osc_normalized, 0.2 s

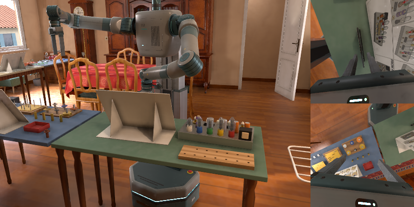R 519 -462 1236, 0 0 -100, 26 97 0, 128. L 346 121 862, 0 0 -100, 97 25 0, 38. Base. Camera 1523 1029 1394, -78 -56 -29, -58 81 -2

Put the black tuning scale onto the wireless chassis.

[0.000, 0.000, 0.000, 0.000, 0.000, 0.000, -1.00, -0.004, -0.004, -0.035, 0.003, 0.003, 0.001, 0.41, 0.000, 0.000, 0.000]
